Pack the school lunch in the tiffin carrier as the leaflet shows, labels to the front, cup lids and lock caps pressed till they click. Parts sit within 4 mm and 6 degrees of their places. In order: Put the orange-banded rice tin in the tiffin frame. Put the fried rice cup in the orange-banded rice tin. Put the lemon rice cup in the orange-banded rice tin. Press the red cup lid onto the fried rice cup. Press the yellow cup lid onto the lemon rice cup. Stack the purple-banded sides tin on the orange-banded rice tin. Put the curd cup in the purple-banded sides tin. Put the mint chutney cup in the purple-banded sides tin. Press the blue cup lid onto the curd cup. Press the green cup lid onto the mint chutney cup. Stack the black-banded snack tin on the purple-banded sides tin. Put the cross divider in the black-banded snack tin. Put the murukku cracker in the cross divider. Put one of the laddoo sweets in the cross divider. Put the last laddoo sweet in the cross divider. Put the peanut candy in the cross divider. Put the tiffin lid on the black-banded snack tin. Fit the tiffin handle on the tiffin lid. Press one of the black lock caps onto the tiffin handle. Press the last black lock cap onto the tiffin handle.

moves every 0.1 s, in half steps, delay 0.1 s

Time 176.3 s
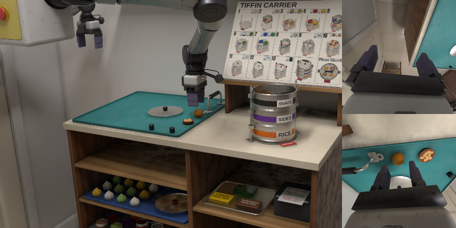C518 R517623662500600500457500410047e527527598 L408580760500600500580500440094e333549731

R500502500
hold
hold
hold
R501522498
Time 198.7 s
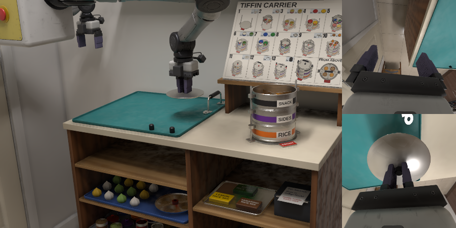C518 R511608657500600500586500448017e530517591 L408580760500600500580500440094e333549731

R568458434500482500500
R571460433498482499500
R572460436498480499500
R572458436500478500500e498474423
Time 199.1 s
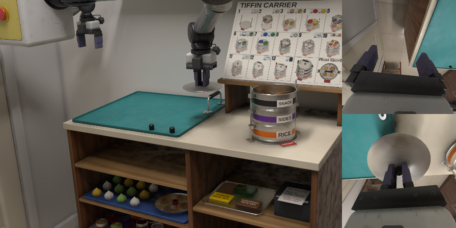C518 R527599642500600500592500461017e532512572 L408580760500600500580500440094e333549731

R574458438500478500500
R574458438500478500500
R574458438500480500500
R575458439498480499500
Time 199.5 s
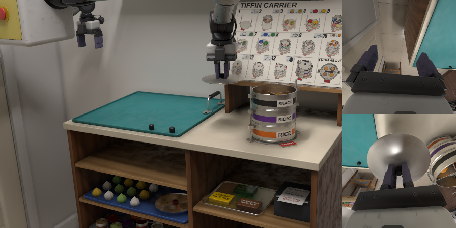C518 R543590628500600501597501477017e529508556 L408580760500600500580500440094e333549731

R577460441498480499500
R576458443500480500500
R575460441500480500500
R575460439501480498500e487494468
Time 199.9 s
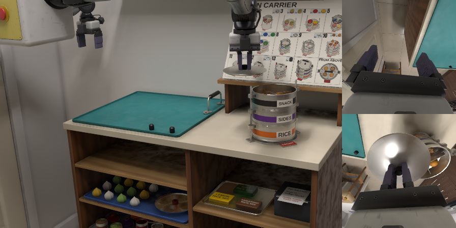C518 R560581615499600500600501492017e527508545 L408580760500600500580500440094e333549731

R572468442499478497500e492490480
R566482448498480499500
R551514462500486500500
R534542475
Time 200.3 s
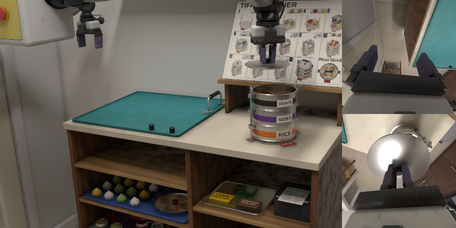C518 R574578604499600500600500506017e526507543 L408580760500600500580500440094e333549731

R515548488
R503540497
R500526500500498500500
R500512500
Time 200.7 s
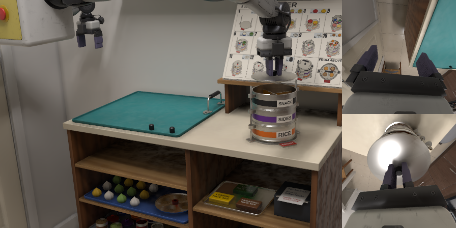C518 R576587603500600500600500508017e526509545 L408580760500600500580500440094e333549731

hold
hold
hold
R502518501
R502534501
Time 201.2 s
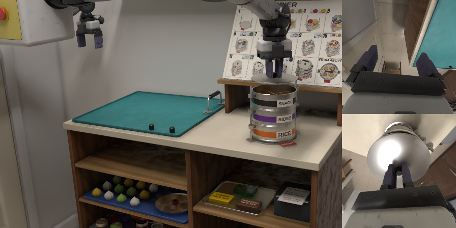C518 R576590603500600500600500508017e527510546 L408580760500600500580500440094e333549731

R498534499
R500522500
R500516500
R500514500
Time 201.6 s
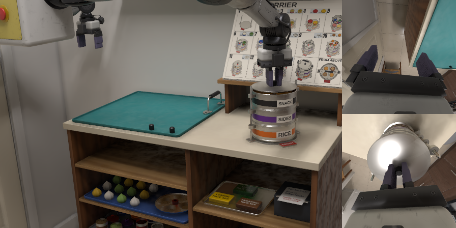C518 R576595603500600500600500508017e527511548 L408580760500600500580500440094e333549731

R500510500
hold
hold
R500500500
hold
hold
hold
R500500500500500500513
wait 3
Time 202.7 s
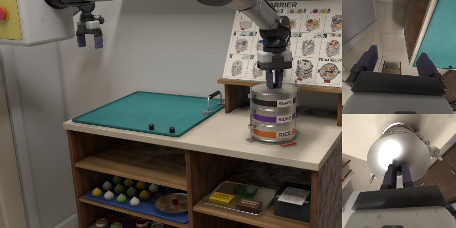C518 R576595603500600500600500508017e528512549 L408580760500600500580500440094e333549731

hold
hold
R499490502
R497466503
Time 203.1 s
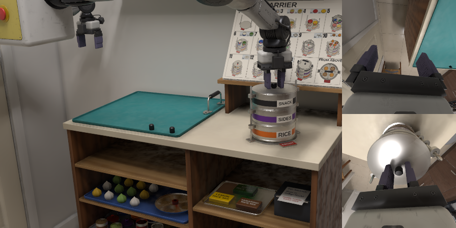C518 R576595603500600500600500508030e527512548 L408580760500600500580500440094e333549731

R487450513500502500500
R469456530500508500500
R451470547500514500503
R437482563500518500500
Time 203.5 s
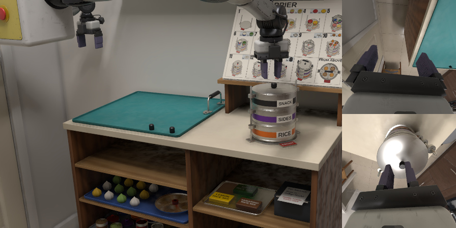C518 R571586607500600500600500504030e527509546 L408580760500600500580500440094e333549731

R428492569500518500500e506490527
R428496571500518500500e510488533
R427494573499518502500e511490542
R427496573499520502500
